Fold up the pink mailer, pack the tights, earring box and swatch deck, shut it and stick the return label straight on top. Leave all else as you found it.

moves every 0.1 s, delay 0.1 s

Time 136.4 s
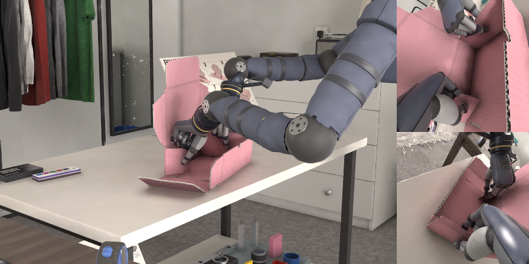C511 R526587646502599511457510410000t516533623i518551621m506545558r490543556l478542551e605535691 L497589608461591511520520404000t515456621i516445624m506455562r490457556l478458551e557553511

R501525504t502518494i500497499
Rt502518494
Rt502517494i500498499
Rt501517495
Ri500499500
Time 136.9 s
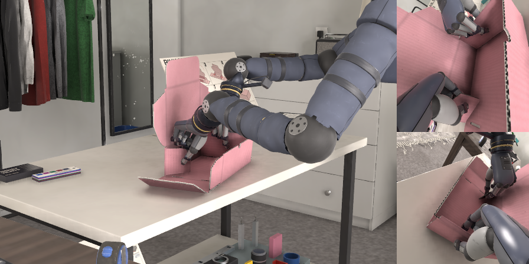C511 R526587646502599511457511410001t516532624i518551621m506545557r490543556l478542551e605535690 L497589608461591511520520404000t515456621i516445624m506455562r490457556l478458551e557553511

Rt501516495
R501525505t501514496i499501501
R501527505t501513496
Ri500501500
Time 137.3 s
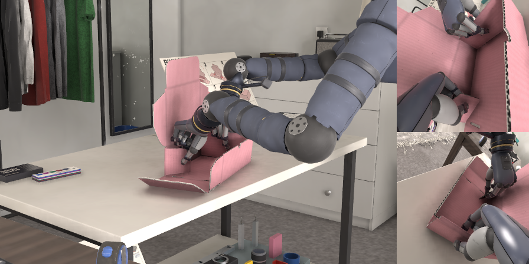C511 R526587646502599511457511410001t516532624i517552622m506544557r490543556l478542551e605535690 L497589608461591511520520404000t515456621i516445624m506455562r490457556l478458551e557553511

Rt501513496i500501500
Rt501513497
Rt501512497i500501500
hold
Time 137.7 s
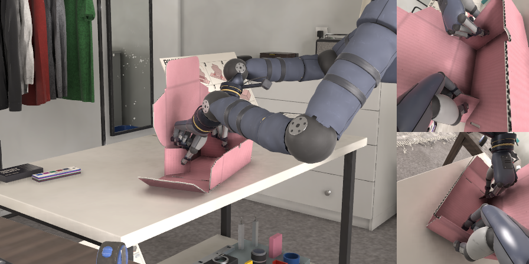C511 R526588645502599511457511410003t515531624i517555622m507544556r490543556l478542551e605535690 L497589608461591511520520404000t515456621i516445624m506455562r490457556l478458551e557553511

hold
R502525505
Rt501511497
Ri500501500
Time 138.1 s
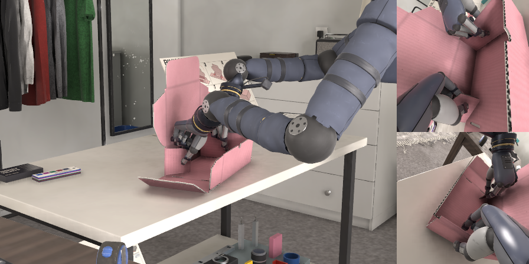C511 R526588645501599511457511410004t515530624i517556622m507544555r490543556l478542551e605535690 L497589608461591511520520404000t515456621i516445624m506455562r490457556l478458551e557553511

Ri500501501
Rt500510498
hold
hold
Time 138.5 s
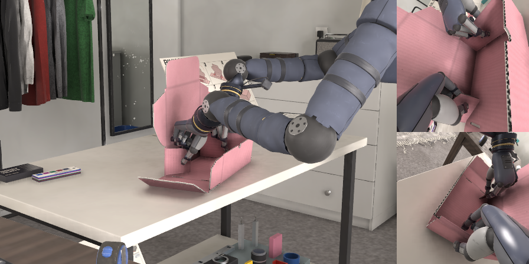C511 R526588645502599511457511410005t515530624i517558623m507544555r490543556l478542551e605535690 L497589608461591511520520404000t515456621i516445624m506455562r490457556l478458551e557553511

hold
R501518506500500496500
R500512506501500495500
R498506505501501496500
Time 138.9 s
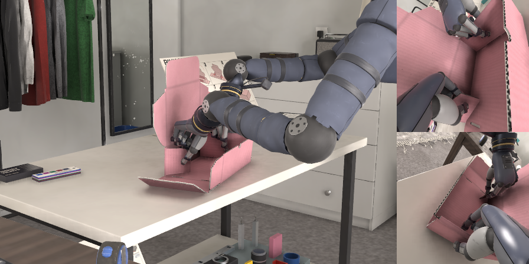C511 R526588645502599512458512410005t515531625i517558624m506544556r490543556l478542551e604535690 L497589608461591511520520404000t515456621i516445624m506455562r490457556l478458551e557553511

R497502504501501497500i500499500
R497502503t501509498i500496499
hold
Ri500494498
